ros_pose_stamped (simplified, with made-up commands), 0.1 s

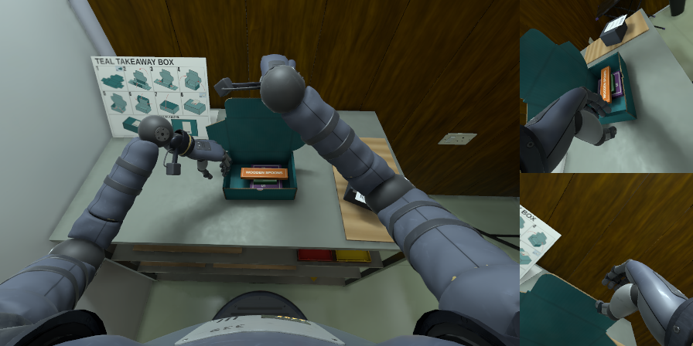R 624 -22 1121, 50 0 -87, 87 0 50, 33, tips 15 23 124, 21 71 125, 4 71 125, -12 72 122, -27 74 109. L 504 133 908, 0 0 -100, -34 94 0, 28, tips 15 -26 125, 21 -68 125, 4 -69 125, -12 -69 121, -27 -71 110. Base. Head 0 54. Camera 123 0 1437, 59 0 -81, 0 -100 0
right_pose: {position: {x: 0.6239, y: -0.0222, z: 1.1207}, orientation: {x: 0.683, y: 0.683, z: 0.183, w: 0.183}}
right_gripper: {position: 0.0332}
right_thumb: {thumb_x: 0.0153, thumb_y: 0.0228, thumb_z: 0.1242}
right_index: {index_x: 0.0209, index_y: 0.0710, index_z: 0.1250}
right_middle: {middle_x: 0.0038, middle_y: 0.0710, middle_z: 0.1252}
right_ring: {ring_x: -0.0124, ring_y: 0.0720, ring_z: 0.1218}
right_little: {little_x: -0.0270, little_y: 0.0744, little_z: 0.1092}
left_pose: {position: {x: 0.5043, y: 0.1333, z: 0.9077}, orientation: {x: 0.173, y: -0.985, z: 0.000, w: 0.000}}
left_gripper: {position: 0.0280}
left_thumb: {thumb_x: 0.0149, thumb_y: -0.0255, thumb_z: 0.1247}
left_index: {index_x: 0.0213, index_y: -0.0684, index_z: 0.1253}
left_middle: {middle_x: 0.0039, middle_y: -0.0686, middle_z: 0.1254}
left_ring: {ring_x: -0.0124, ring_y: -0.0685, ring_z: 0.1212}
left_little: {little_x: -0.0273, little_y: -0.0707, little_z: 0.1095}
base: {forward: 0.0000, left: 0.0000, turn_left: 0.000}
head: {pan: 0.000, tilt: 0.943}

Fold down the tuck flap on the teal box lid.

right_pose: {position: {x: 0.6240, y: -0.0231, z: 1.1036}, orientation: {x: 0.684, y: 0.682, z: 0.182, w: 0.183}}
right_gripper: {position: 0.0333}
right_thumb: {thumb_x: 0.0154, thumb_y: 0.0225, thumb_z: 0.1243}
right_index: {index_x: 0.0209, index_y: 0.0711, index_z: 0.1250}
right_middle: {middle_x: 0.0038, middle_y: 0.0714, middle_z: 0.1256}
right_ring: {ring_x: -0.0124, ring_y: 0.0726, ring_z: 0.1218}
right_little: {little_x: -0.0270, little_y: 0.0742, little_z: 0.1092}
left_pose: {position: {x: 0.5045, y: 0.1324, z: 0.8936}, orientation: {x: 0.172, y: -0.985, z: 0.000, w: 0.000}}
left_gripper: {position: 0.0285}
left_thumb: {thumb_x: 0.0150, thumb_y: -0.0252, thumb_z: 0.1248}
left_index: {index_x: 0.0212, index_y: -0.0686, index_z: 0.1253}
left_middle: {middle_x: 0.0039, middle_y: -0.0690, middle_z: 0.1252}
left_ring: {ring_x: -0.0125, ring_y: -0.0685, ring_z: 0.1212}
left_little: {little_x: -0.0274, little_y: -0.0708, little_z: 0.1094}
